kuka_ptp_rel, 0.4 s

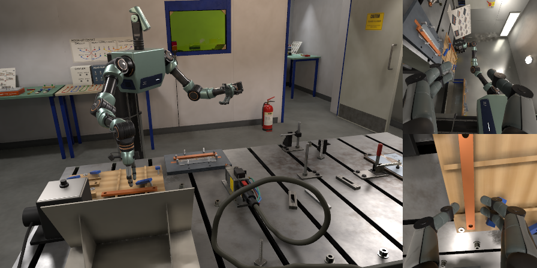R joints 24 51 56 45 -91 -152, 457 -644 80, 0 1 -100, -59 81 1, 38, tips 0 -28 146, 12 27 147, -12 27 147. L joints 30 19 74 107 -99 100, 545 142 296, -6 -100 -4, -7 -4 100, 64, tips 0 41 146, 12 -40 147, -12 -40 147. Torso joints 774. Base. Camera 1293 -1522 707, -45 83 -34, 88 46 -4

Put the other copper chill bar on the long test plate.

R: PTP_REL {A1 0.31, A2 0.14, A3 -2.19, A4 0.00, A5 1.23, A6 -1.61}
R: GRIP(38.9)
L: PTP_REL {A1 -0.12, A2 0.01, A3 0.29, A4 0.02, A5 0.08, A6 0.12}
L: GRIP(63.9)
